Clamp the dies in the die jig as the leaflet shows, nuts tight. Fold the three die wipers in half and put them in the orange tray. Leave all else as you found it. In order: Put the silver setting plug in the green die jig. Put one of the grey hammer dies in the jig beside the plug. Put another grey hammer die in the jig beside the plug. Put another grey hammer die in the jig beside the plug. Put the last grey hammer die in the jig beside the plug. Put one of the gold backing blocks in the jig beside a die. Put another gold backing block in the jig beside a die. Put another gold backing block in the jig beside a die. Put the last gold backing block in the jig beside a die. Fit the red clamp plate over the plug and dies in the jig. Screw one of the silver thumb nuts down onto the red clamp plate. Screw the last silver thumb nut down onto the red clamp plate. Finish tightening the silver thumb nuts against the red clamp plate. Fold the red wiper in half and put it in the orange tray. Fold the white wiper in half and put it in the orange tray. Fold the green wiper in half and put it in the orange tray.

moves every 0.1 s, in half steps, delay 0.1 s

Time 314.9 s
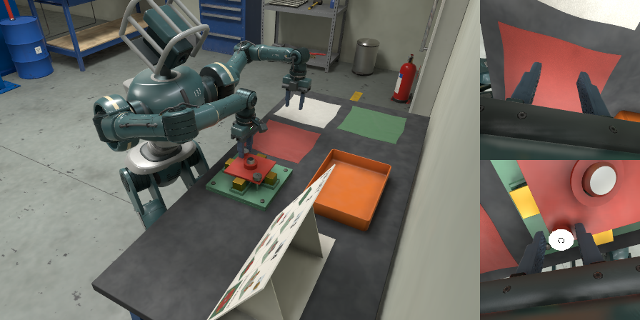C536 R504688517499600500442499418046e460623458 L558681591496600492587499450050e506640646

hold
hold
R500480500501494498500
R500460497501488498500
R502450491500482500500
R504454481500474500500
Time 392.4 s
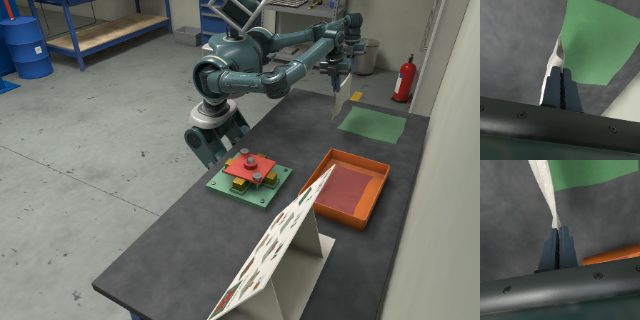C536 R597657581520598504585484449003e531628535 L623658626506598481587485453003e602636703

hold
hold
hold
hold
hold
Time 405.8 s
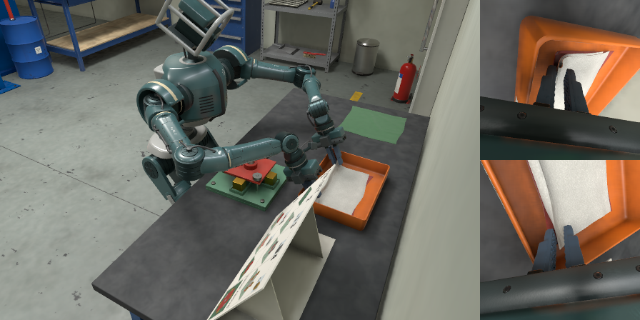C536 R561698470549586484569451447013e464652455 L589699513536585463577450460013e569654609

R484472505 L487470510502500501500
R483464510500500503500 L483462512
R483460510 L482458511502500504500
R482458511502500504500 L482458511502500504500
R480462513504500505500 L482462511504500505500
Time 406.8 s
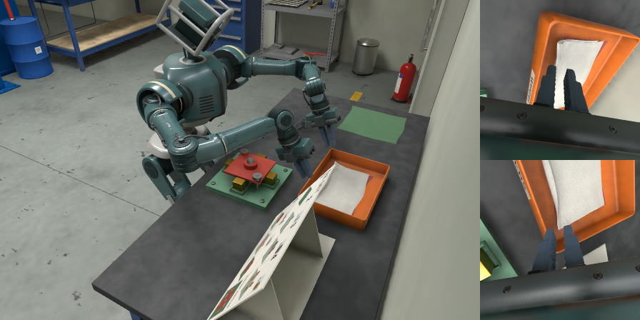C536 R553681476543589488573457447013e462643453 L581681520529589466580457457013e570645613

R494484518504498505500 L492484517504500505500
R495490514504500505500 L495488514504500505500
hold
R499498502
hold
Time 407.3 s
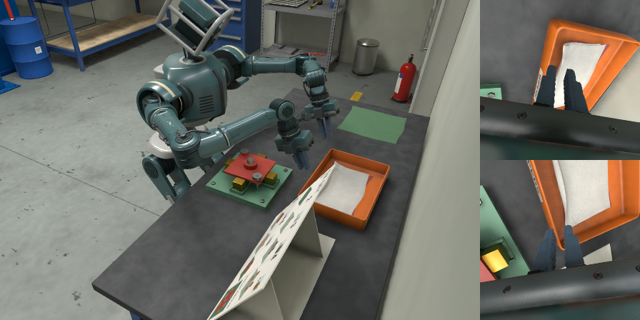C536 R551677480538592491576463446013e464641454 L579677524525592469581463456013e570643615

hold
hold
B500502501
B501506502
B501510503
B502514503
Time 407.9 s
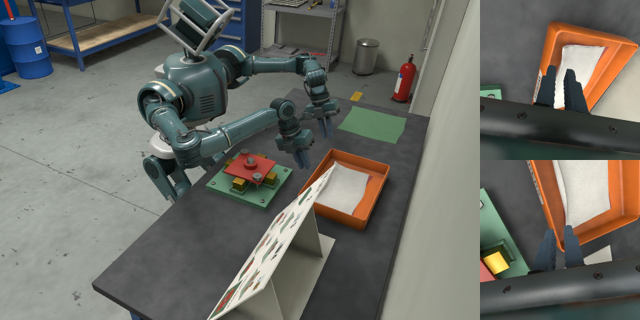C536 R552677482539592491576463447013e464641455 L580677526525592469582463456013e571643616

B502518505
B503522506
B503526507
B503529508
B503531509
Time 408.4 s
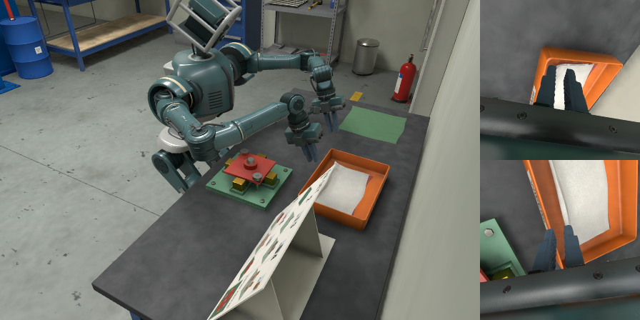C536 R563677494539592492577463449013e476641466 L590677539526592470583463458013e578643629

B504533509
B504536509
R502500501 B504538510
B504538511
B504539511
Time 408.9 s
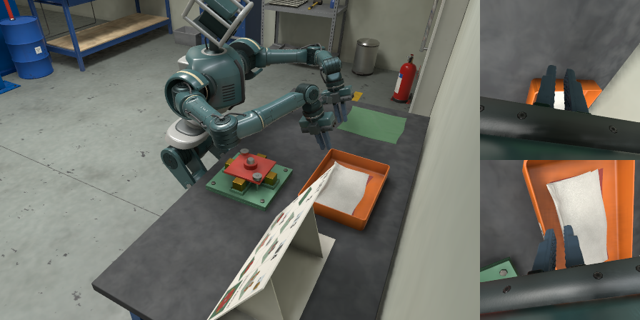C536 R576677511539592493579463451013e489641478 L602677557527592471584463460013e586643644

B504539511
B505539511
B505539511
L500500500 B504538510
B504536509
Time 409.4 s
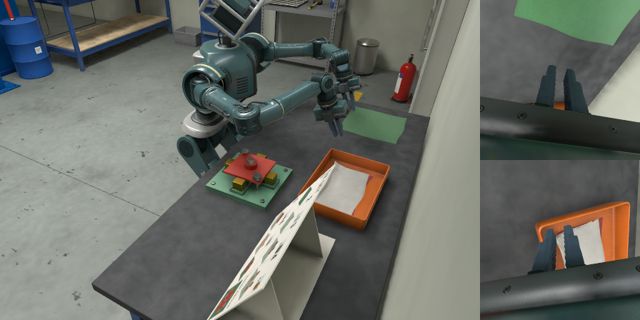C536 R594677534539592495581463455013e509641499 L617677581528592472586463464013e599643670

B504534509
B504532509
B503529508
B503525507
B502522506
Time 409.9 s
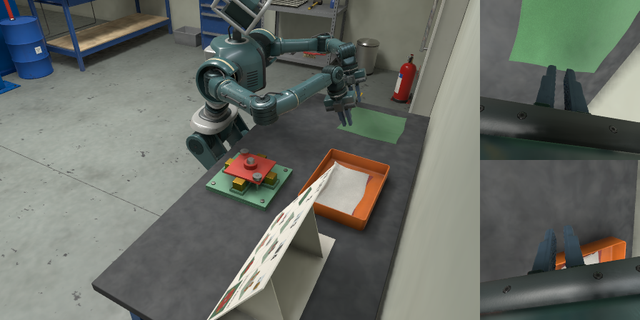C536 R605677551539592496582463457013e522641514 L627677599529592473587463467013e606643687

B502519505
B502515504
B501511503
B501506502
hold
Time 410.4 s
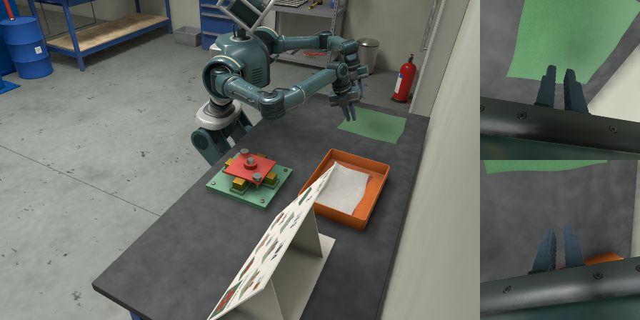C536 R610677559539592496583463458013e527641520 L631677606529592473587463468013e609643694

hold
hold
hold
hold
hold
R504502508502502504528 L510502510502504504527
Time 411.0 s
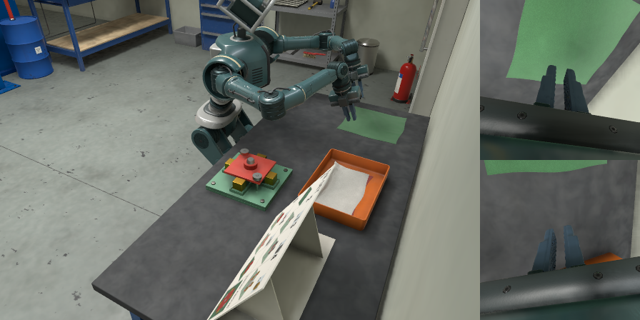C536 R610677559539592497583463458013e527641520 L631677606529592473587463468013e609643695

R511504518504504508500 L521504519504506508500
R520508530506504512500 L534510528506508515500
R525512537508506516500 L541514531507512518500
R529516537510506517500 L543516533507512518500
R531518536508506516500 L543518530508512516500
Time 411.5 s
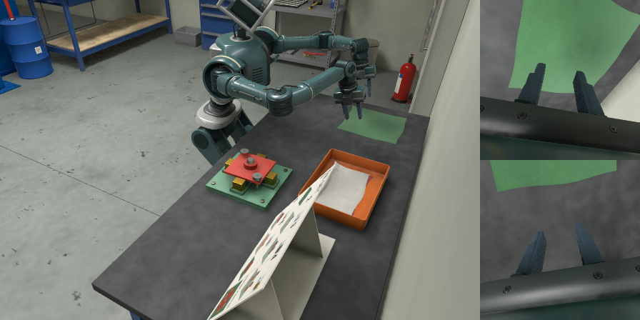C536 R615679565530595500584474453041e534641525 L639679612517595476588474460040e609644696

R530520533508506516500 L542520527509510514500
R531522531508506516500 L543522525509510514500
R537526528508504516500 L545526524510508517500
R539530525508502513500 L547528521510508517500
R539534522508502513500 L548534519509508514500
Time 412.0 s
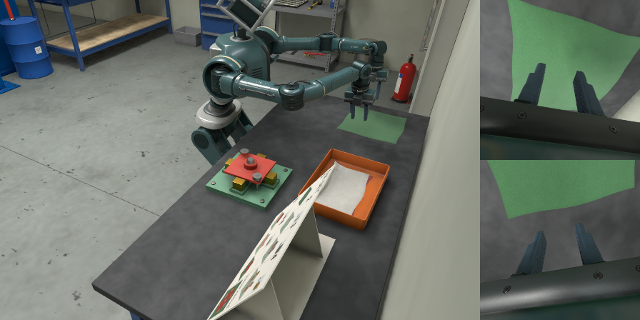C536 R624685574515599507585491448041e547642538 L651685619501599483587491451040e610645692

R537538518508502513500 L546538515509506512500
R530542513 L534542511507504508500
R521546509503502502500 L522546507
R512546504 L512548504
R508544503500500500500 L508544503
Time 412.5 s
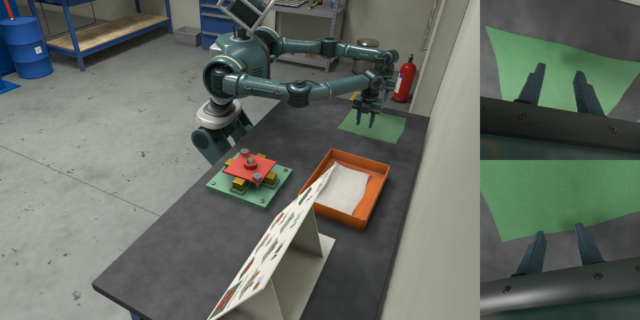C536 R631696577507599512584500447041e555646552 L660696622492599488585500447040e609647680

R503536500 L504536501
R501526498 L503526500
R501514498 L500514500
hold
hold
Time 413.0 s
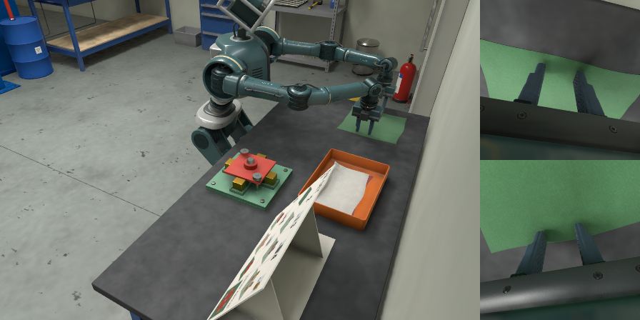C536 R632703577507599512585500447041e555650554 L661703622493599488585500447040e609651680

hold
R500500500 L500500500
R500502500 L500502500
R500506500 L501506498
R500506500 L501508498
R500506500 L500508500
R502506501 L498506499
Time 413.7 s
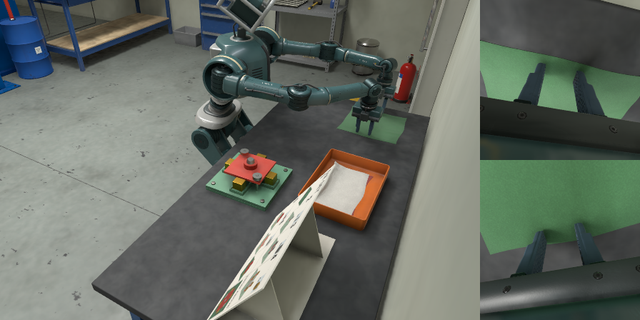C536 R632704577507599512585500447041e555651554 L661704622493599488585500447040e609652679

R502508501 L498506499
R502508501 L498506499
R500506500 L498508499
R500508500
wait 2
L500510497
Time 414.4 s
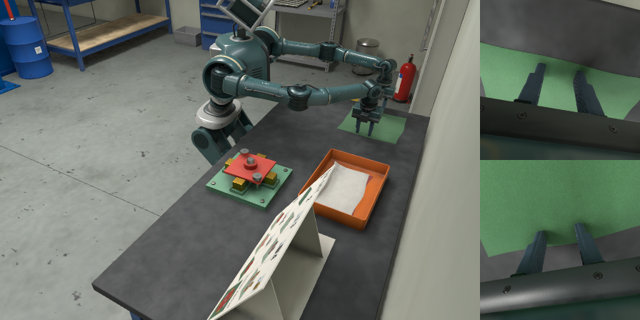C536 R632705578507599512585500447041e555651555 L661705622494599488585499447040e609652679

hold
hold
R500508500500500500490 L498510499499500502490
R500508500500500500490 L498508499499500502490
R500508500500500500490 L500508497499500502490
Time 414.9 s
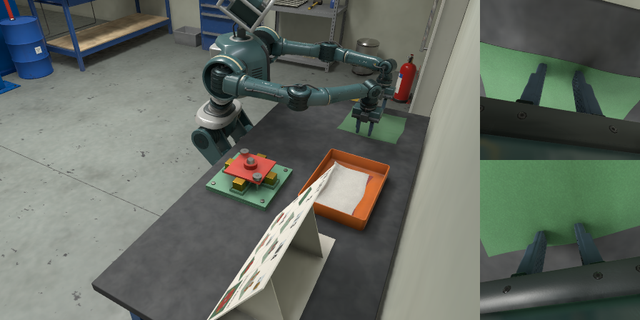C536 R632705578507599512585500447035e555651555 L660705622493599488585499447032e609652679

R502508497500500500490 L501508498502500501490
R502508497500500500490 L501508498502500501490
R502508497498500499490 L500508500500500500490
R502508497498500499490 L500508500499500502490
R502508497500500500494 L500510500499500502494
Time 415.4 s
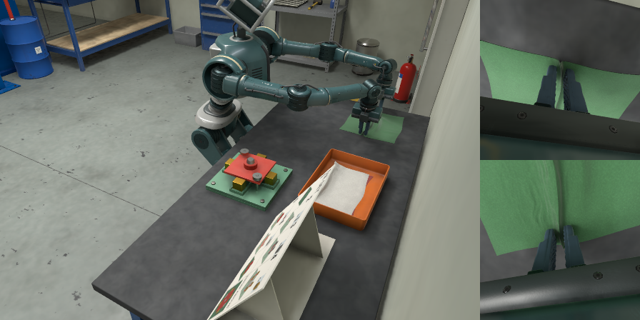C536 R632705578508599512585500447011e555651555 L660705622493599488585499447009e609652679

R502508497500500500494
R501508498
L500508500502500501500
hold
R501510498
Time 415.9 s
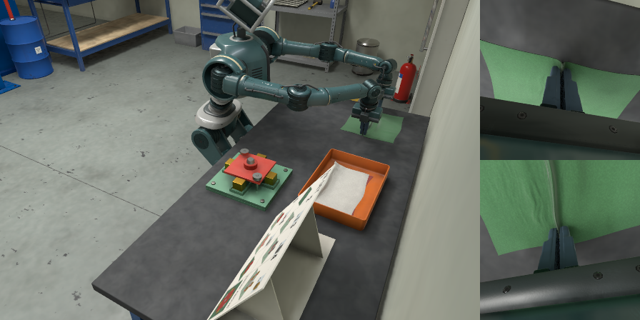C536 R632705578508599512585500447003e555651554 L660705622493599488585500447003e609652679

L500510500
R501508498
hold
hold
L500508500
hold
hold
hold
L500510500
hold
hold
L500508500
R501510498
hold
R501508498 L500510500
hold
hold
hold
hold
L500508500
hold
R501510498
L500510500
R501508498
hold
hold
L500508500
hold
hold
L500510500
hold
hold
R501510498
L500508500
hold
R501508498 L500510500
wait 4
L500508500
hold
hold
R503500500 L500502500
R502490501500502500500 L500492500
R502476501 L500478500
R500462500 L498462499
R500458500 L498458499
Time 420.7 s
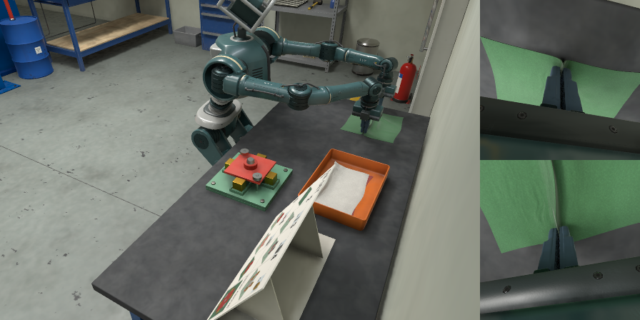C536 R633702578508599512584500446003e555650554 L660702622492599488585500447002e609651679

R500460500 L500460500
R500460500 L500460500
R500460500 L500460500
R500460500 L500460500
R500460500 L500460500
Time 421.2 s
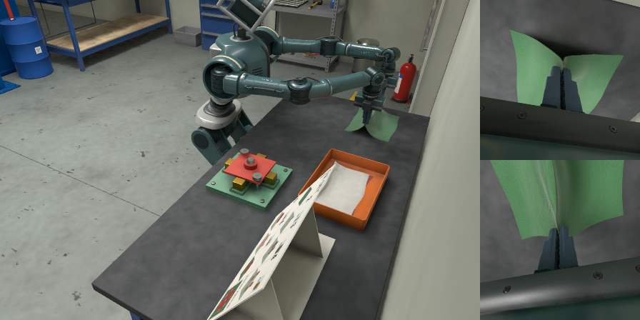C536 R633690578508599512584500446003e556643555 L660690622492599488585500447002e609645679

R499460502500500503500 L500460500
R499460502 L498460499
R499460502500500500500 L497460500
R497460500 L497460500
R496460499 L496460502
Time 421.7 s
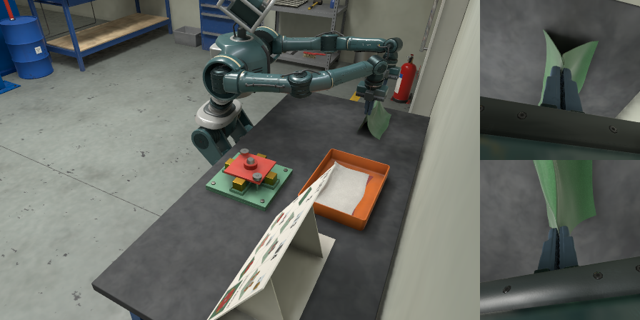C536 R632680578507599512584500446003e556639556 L660680622493599488585500447002e609640678

R493460500498500499500 L494460501498500499500
R491460498498500496500 L490462500498498496500
R490462497496500495500 L488462499496498495500
R488464499496500495500 L487462498496498495500
R487466498496500495500 L486464499495498494500
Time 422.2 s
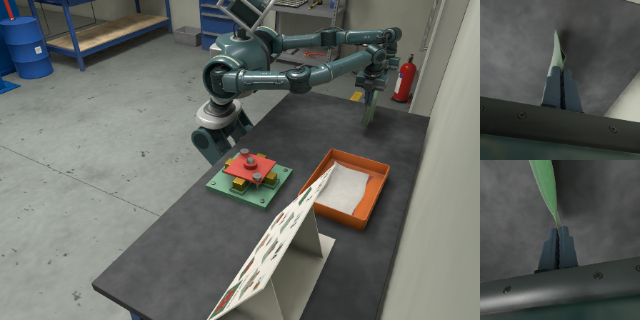C536 R630669578511599510584496447003e554632553 L657669621496599486585496448002e609635681

R485468496496500492500 L484468498495498494500
R484472495496500492500 L480474497496498492500
R481474496496498492500 L476476495496496492500
R479476494496498492500 L474476498494494491500
R476478495494498491500 L470476497494494491500
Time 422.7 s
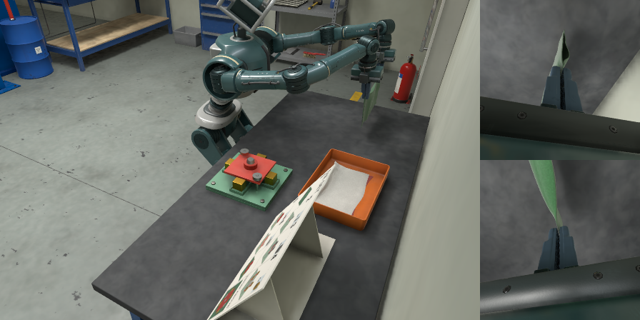C536 R626662577517598506584489447003e550630547 L652662621503598482586489450002e609634687

R475480493494496491500 L467478497493494490500
R476482492494496491500 L468482496493492490500
R476486492494496491500 L470488497494492491500
R482492494496496492500 L475492496498496493500
R488494496496498495500 L482494497498498496500
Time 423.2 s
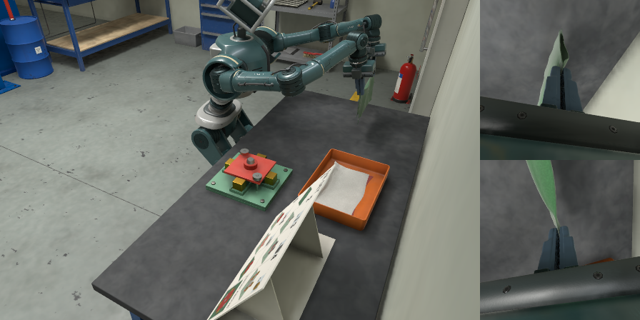C536 R619657575526596501584477451003e544628538 L644657620514596478587478457002e608633697

R494498498 L491498498498498499500
L497500500
hold
hold
hold
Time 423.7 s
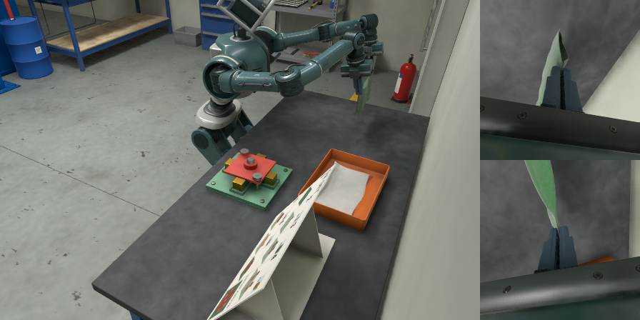C536 R618657575527596500584476451003e543628537 L642657620514596477588477458002e608633697

hold
hold
hold
hold
hold
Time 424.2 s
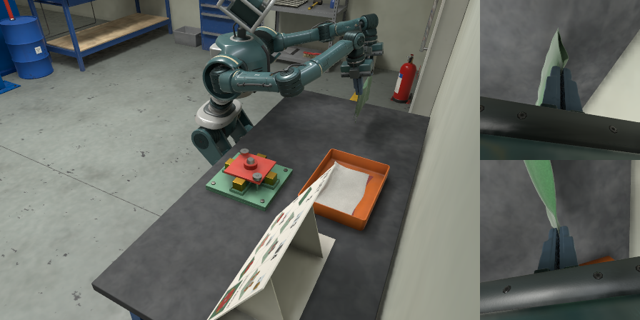C536 R618657575527596500584477452003e543628537 L642657620514596477588477458002e608633697

hold
hold
hold
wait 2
B500499500
B500497499
